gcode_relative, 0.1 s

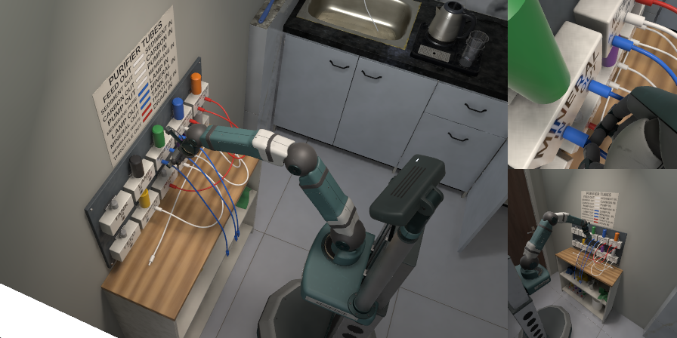R 722 -3 1084, 44 57 -69, 6 -79 -61, 0, tips 18 44 106, 18 58 107, 7 45 63. Base. Camera 116 889 2517, 18 -57 -80, -92 -38 6

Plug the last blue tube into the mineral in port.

G4 P0
